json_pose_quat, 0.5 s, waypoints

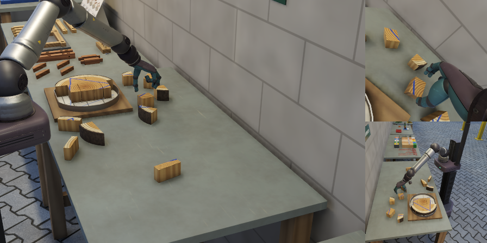R 710 240 91, 0 0 -100, 99 -12 0, 67, tips 15 5 124, 24 88 125, 6 88 125, -10 41 66, -21 39 60. Base. Camera -403 -1414 892, 56 71 -44, 79 -62 1
{"arm": {"position": [0.710, 0.240, 0.091], "rotation": [0.002, -0.749, -0.662, 0.001], "gripper": 0.067, "thumb": [0.015, 0.005, 0.124], "index": [0.024, 0.088, 0.125], "middle": [0.006, 0.088, 0.125], "ring": [-0.010, 0.041, 0.066], "little": [-0.021, 0.039, 0.060]}, "base": [0.000, 0.000, 0.000]}

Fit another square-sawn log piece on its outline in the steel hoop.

{"arm": {"position": [0.712, 0.241, 0.070], "rotation": [0.002, -0.749, -0.663, -0.001], "thumb": [0.015, 0.006, 0.124]}}
